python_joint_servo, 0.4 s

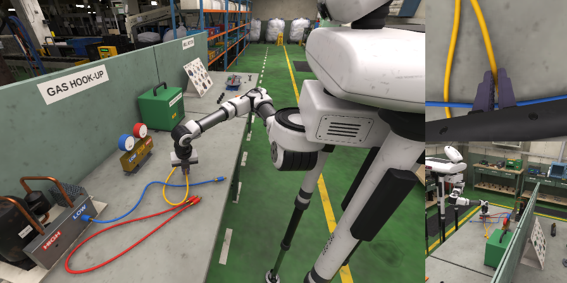R joints 76 93 -101 125 -105 84 -65, 639 -134 34, 9 -18 -98, -89 -45 0, 7. Torso joints 679. Base. Camera 346 481 637, 21 -81 -55, -97 -25 -2
arm.servo_j([1.321, 1.624, -1.763, 2.186, -1.828, 1.464, -1.142])
arm.gripper.move(0.007)
torso.move(0.679)
base.move(0.000, 0.000, 0.000)

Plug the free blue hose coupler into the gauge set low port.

arm.servo_j([1.500, 1.670, -1.729, 2.202, -1.770, 1.463, -1.179])
arm.gripper.move(0.000)
